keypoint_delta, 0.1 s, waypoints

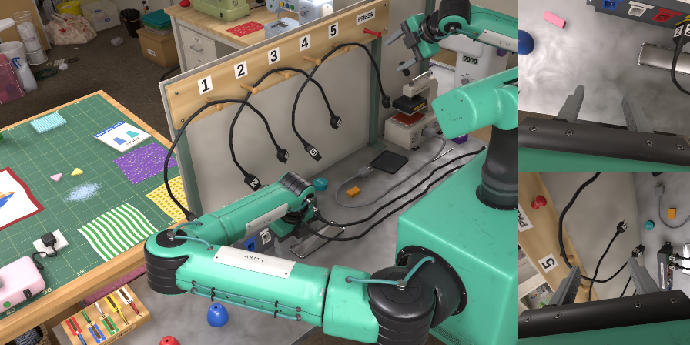R 317 622 1345, -52 67 53, 33 73 -61, 70. L -18 959 983, -13 98 16, 78 0 63, 56. Base. Camera 1127, -6 59 81, 100 10 0

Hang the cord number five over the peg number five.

done
